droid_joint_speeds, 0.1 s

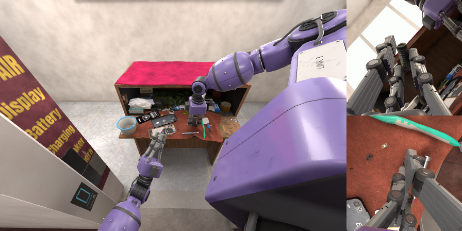R joints 46 111 -49 109 99 -53 -27, 436 -485 818, 0 0 -100, -71 71 0, 0. L joints 50 15 -57 79 16 48 -38, 453 -252 880, 27 -76 59, -51 -64 -58, 16. Torso joints 389. Camera 175 -59 1320, 53 -52 -67, -70 -71 0

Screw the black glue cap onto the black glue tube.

[0.00, 0.00, 0.00, 0.00, 0.00, 0.00, 0.00, 1.00, 0.00, 0.00, 0.00, 0.00, 0.00, 0.00, 0.00, 0.93, 0.000]
